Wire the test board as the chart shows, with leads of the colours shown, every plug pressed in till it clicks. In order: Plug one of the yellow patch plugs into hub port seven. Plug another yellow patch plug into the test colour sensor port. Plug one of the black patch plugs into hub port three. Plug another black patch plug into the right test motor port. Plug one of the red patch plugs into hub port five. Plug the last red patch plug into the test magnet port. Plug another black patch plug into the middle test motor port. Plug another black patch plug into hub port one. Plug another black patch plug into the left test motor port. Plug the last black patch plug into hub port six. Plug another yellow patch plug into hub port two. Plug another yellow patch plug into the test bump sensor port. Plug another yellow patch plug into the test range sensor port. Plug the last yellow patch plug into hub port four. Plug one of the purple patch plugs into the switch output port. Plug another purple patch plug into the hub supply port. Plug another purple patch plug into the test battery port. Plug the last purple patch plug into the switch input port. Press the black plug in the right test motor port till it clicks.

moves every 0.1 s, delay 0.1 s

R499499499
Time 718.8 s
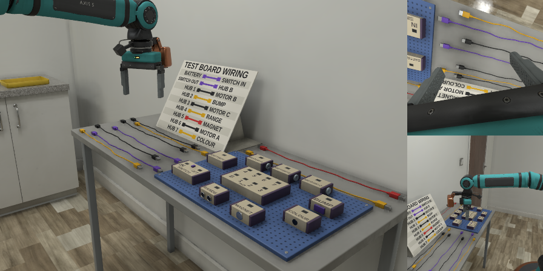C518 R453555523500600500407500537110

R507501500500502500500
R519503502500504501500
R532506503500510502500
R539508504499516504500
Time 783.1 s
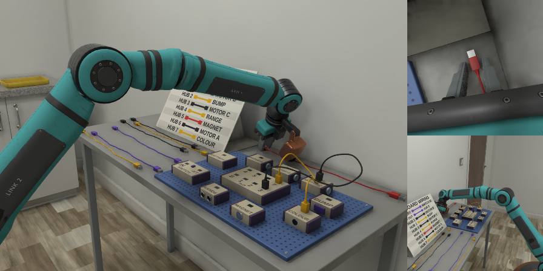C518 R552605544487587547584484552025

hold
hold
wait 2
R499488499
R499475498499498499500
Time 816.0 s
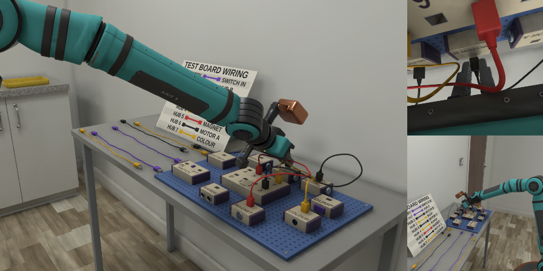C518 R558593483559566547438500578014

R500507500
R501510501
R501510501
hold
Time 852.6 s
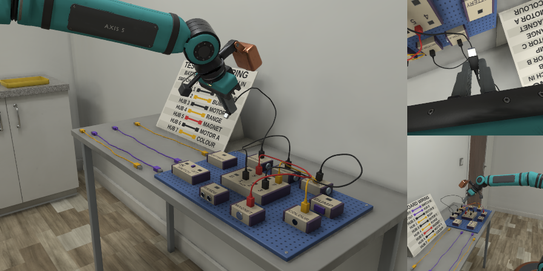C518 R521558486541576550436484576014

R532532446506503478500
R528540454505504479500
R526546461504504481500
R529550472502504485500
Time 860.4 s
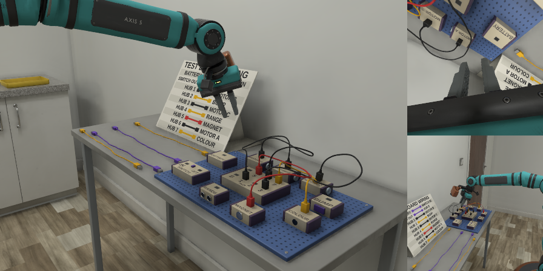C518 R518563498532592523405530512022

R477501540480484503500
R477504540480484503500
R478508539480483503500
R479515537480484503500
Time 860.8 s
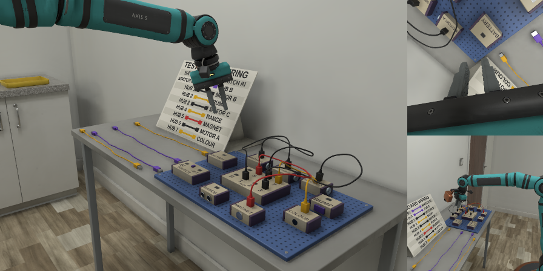C518 R511563511526596507404527489022

R480521535481484503500
R482527531481484503500
R484532527480484503500
R487536522480484502500
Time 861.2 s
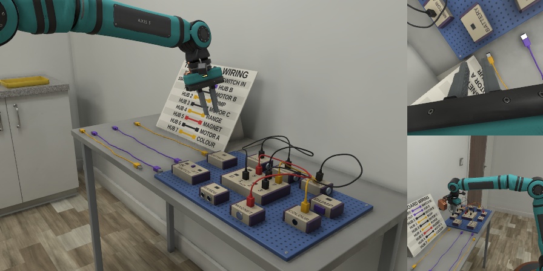C518 R504571524523597488408518464022

R489540518480484502500
R490546516482485502500
R491550515484486502500
R492549513488491502500
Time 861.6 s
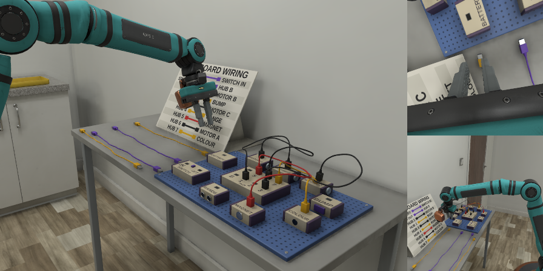C518 R501582529524593474415508448022

R493541510493495501500
R495526506
R497512502499499500500
hold
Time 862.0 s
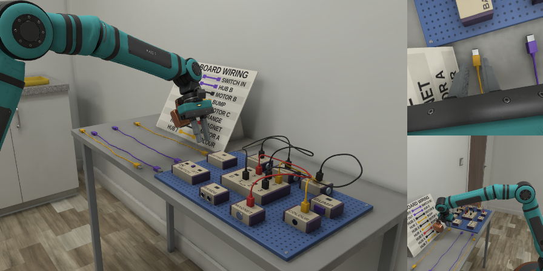C518 R499596533525591466419500441022

hold
hold
hold
hold
R501507498499499499500
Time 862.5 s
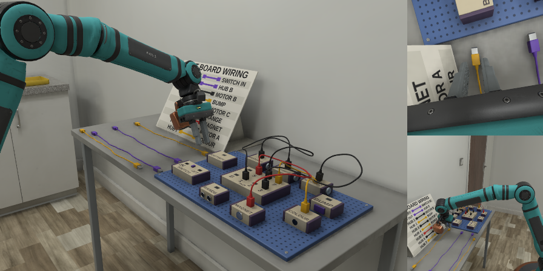C518 R499597533525591466420500440022

R502514496498497498500
R502519495497497498500
R501517496
R500513498
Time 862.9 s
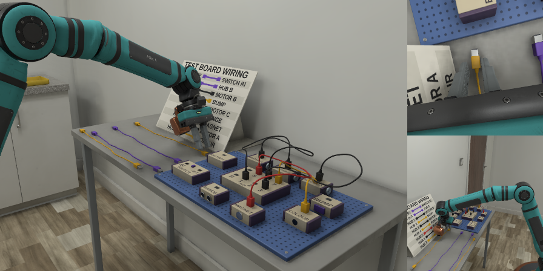C518 R500602532528589464421500438022

R499509499
R499505500
hold
hold
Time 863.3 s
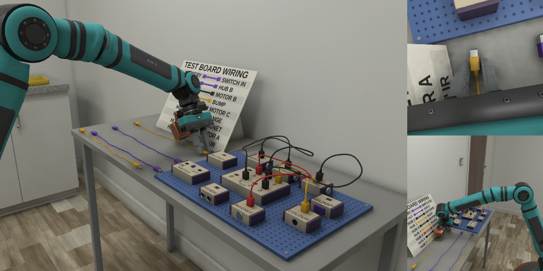C518 R500605532528589464421500438022

R499499500500500500478
hold
hold
R499498499
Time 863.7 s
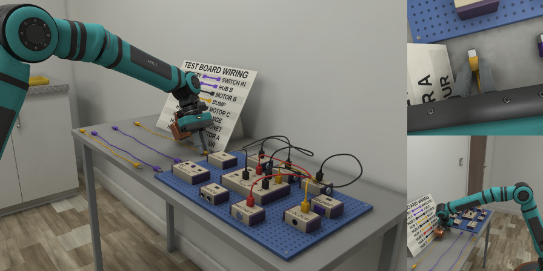C518 R500605532528589464421499438014

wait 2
R499486498
R499473496501500499500
R499456488503501499500
R500445479507501499500
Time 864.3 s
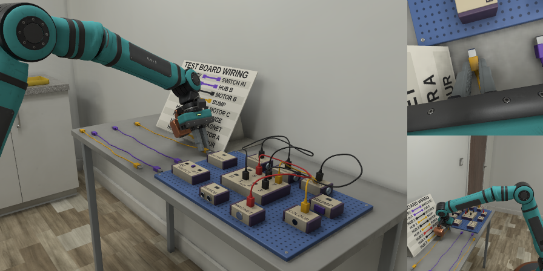C518 R500601531528589464421500438014

R501440471511502499500
R503438466516503499500
R508442461519505499500
R515448457521506499500
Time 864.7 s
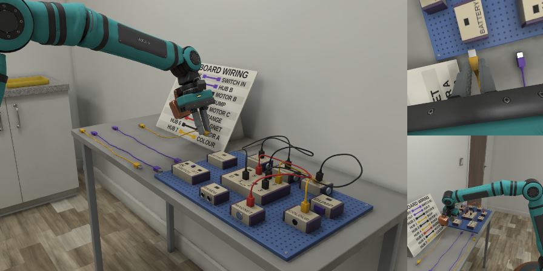C518 R501583523528593475420508441014

R523457452523507499500
R530466449523508498500
R535473447523509498500
R538478446523510498500
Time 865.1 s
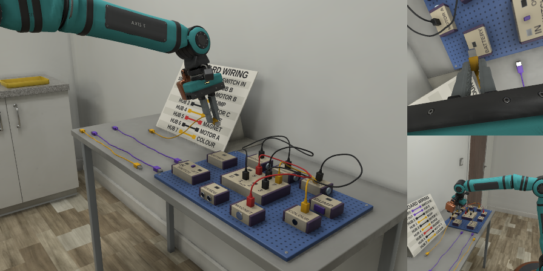C518 R508570508528596496416522451014

R539479445522510498500
R539480444522511498500
R539480443522512498500
R537481443521513499500
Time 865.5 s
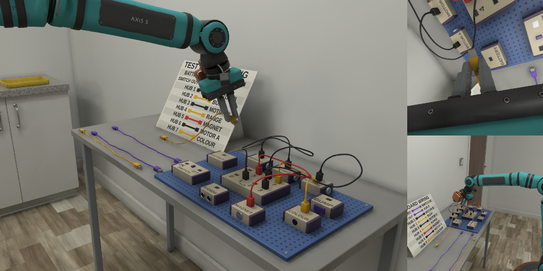C518 R520564491530594516412534467014

R529483445521514499500
R519484448520514499500
R506487455520515499500
R497490462520515500500
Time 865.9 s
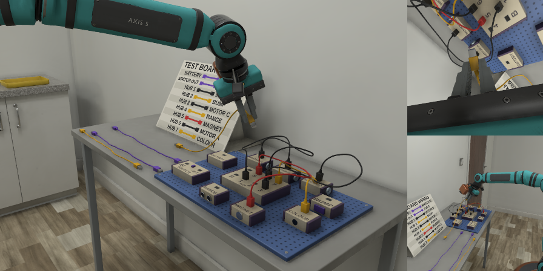C518 R530559474534588533409539489014

R490496469520516501500
R487499473519517501500
R486505477518517502500
R487510479518518502500
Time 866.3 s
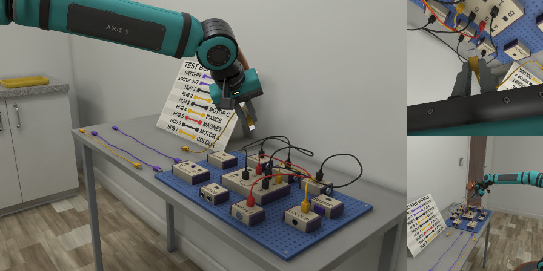C518 R527558464540580544409538514014

R490517483517518503500
R493521486517519503500
R496524489516519504500
R498525491516520504500
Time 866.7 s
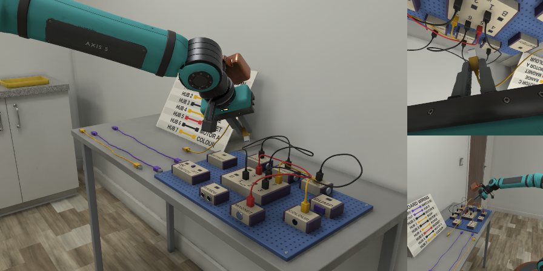C518 R525564459547573550413530538014

R500525493515520505500
R502526494515520506500
R505526497514520506500
R508527499513520507500
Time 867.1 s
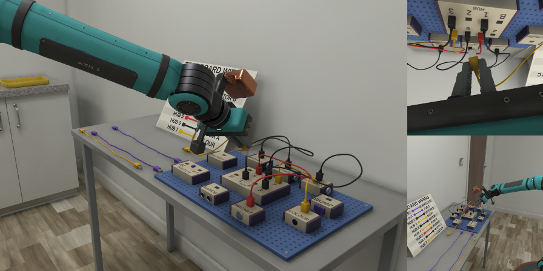C518 R525572457554567551422517560014

R515531503512519507500
R521535507510516506500
R521537509507511504500
R517533509
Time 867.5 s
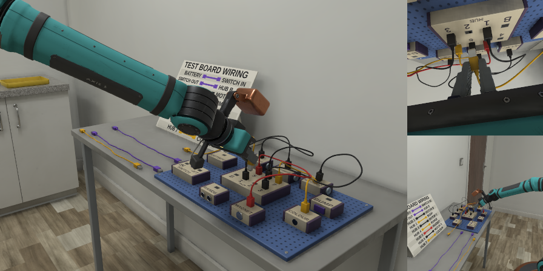C518 R530583458559565548435503576014

R510522506
hold
hold
hold
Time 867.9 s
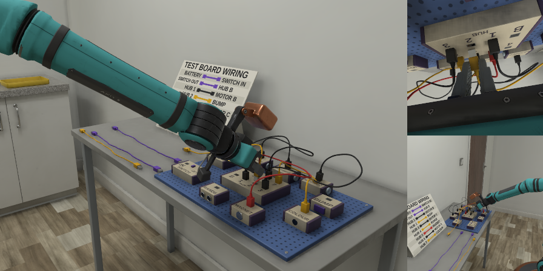C518 R534590460560564548438500578014

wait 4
R499498500
hold
hold
R498499500501501500506
R498501500
R498502499
R498503499500500500500
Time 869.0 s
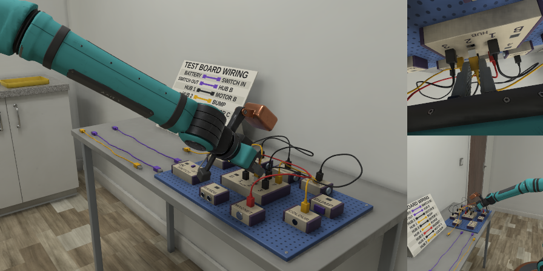C518 R534590461560564548438500579014

R498503499
R497502499
R496501497
R494502496
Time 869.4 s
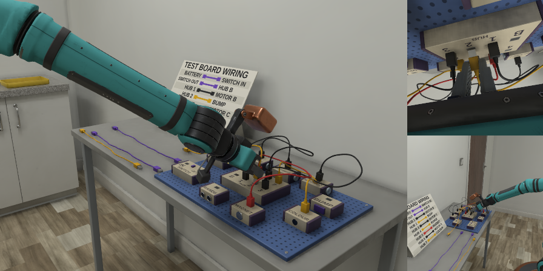C518 R533591460560564548438500578014

R493502494
R492501494
R493502495499500501506
R497502498499500501506
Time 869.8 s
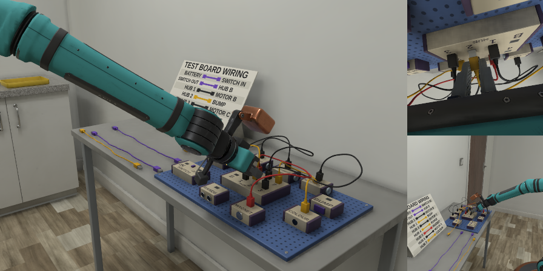C518 R532592459561563548438500579015

R499503500
R499503500
R499502500
hold
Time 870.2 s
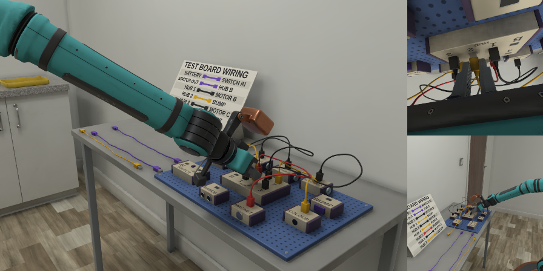C518 R532592459561564547438500579014

hold
hold
hold
R499501500500500500490
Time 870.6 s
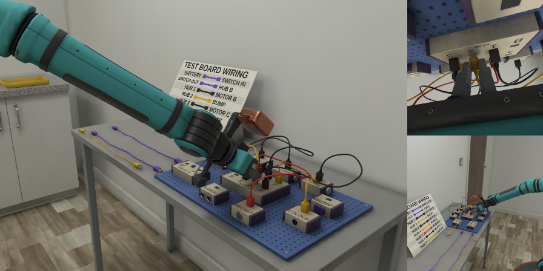C518 R532593459560564547438500579014

R499504500
R500507501
R500510501
R501509501
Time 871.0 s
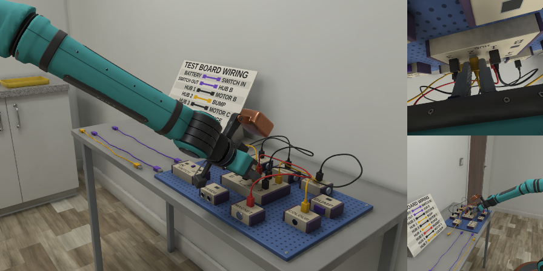C518 R532594459561564547438500579014

hold
R500502501
R499499500
hold
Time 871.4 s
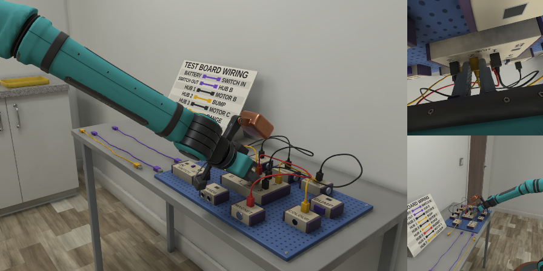C518 R532595459561564547438500579014

hold
hold
hold
R499499500500500500510
R499499500500500500508
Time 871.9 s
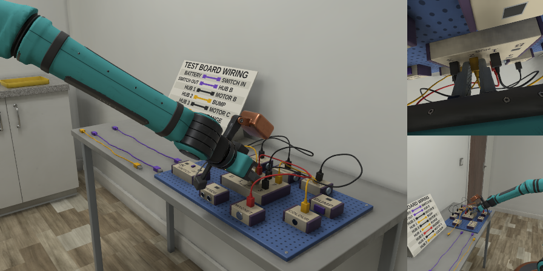C518 R532595459560564547438500579014

hold
R499498500
R495492497
R490483493
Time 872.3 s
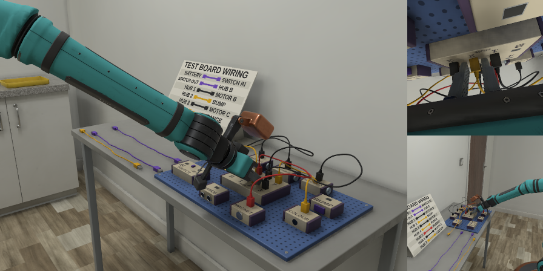C518 R532595459560564547438500579022

R486467489500500501500
R486450489500501502500
R488437494500502505500
R489432501500504510500
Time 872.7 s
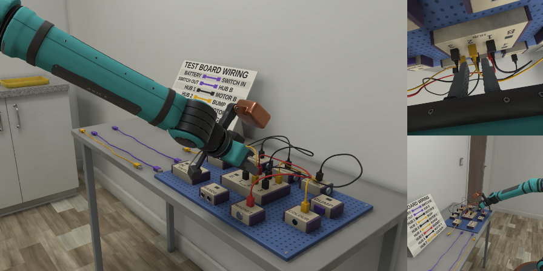C518 R528585456560565547438499579022

R486436512499507515500
R480448528498510519500
R473463544498512520500
R469478556497513521500
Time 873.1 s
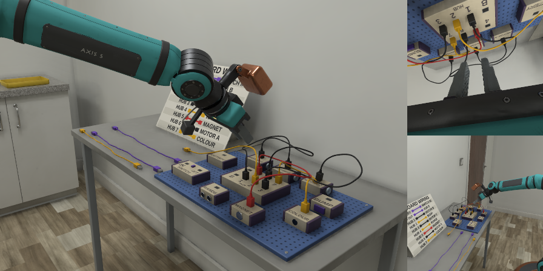C518 R524566461552574543445491583022

R466489562497514521500
R466495563496515521500
R466498562496517521500
R467498561496518520500
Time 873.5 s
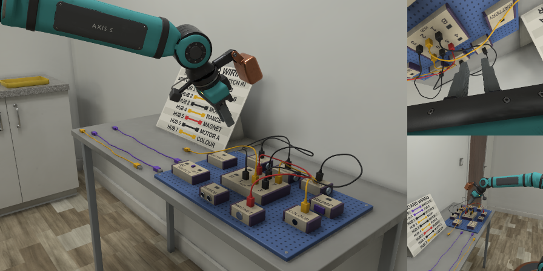C518 R514563480539586533461483591022

R468499559497519519500
R469499557497519518500
R470499555497519518500
R471499553497520517500
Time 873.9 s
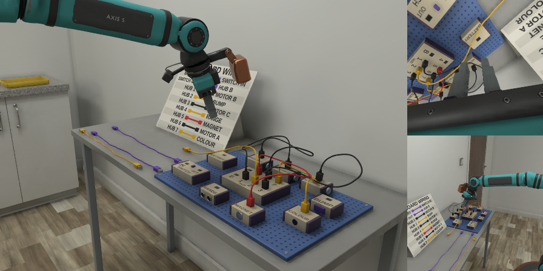C518 R504563499526594522485481597022

R472500551497520517500
R473503549497521516500
R475509547498521516500
R476515544498521516500
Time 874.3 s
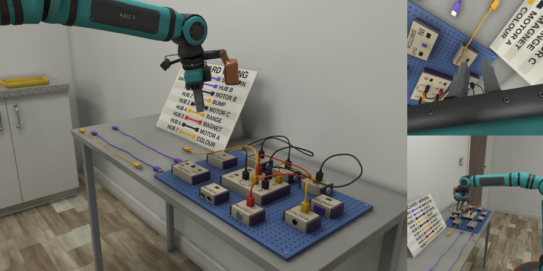C518 R496563515513598515510484598022

R479523540498522516500
R481529534498522515500
R484535529499522515500
R486539523499522514500
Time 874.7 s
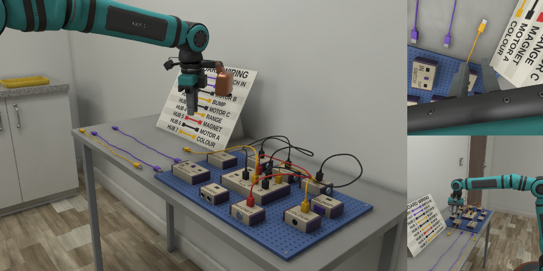C518 R489572529498599511538491592022

R489544519500521514500
R490552517500520513500
R491554515500517511500
R492550513
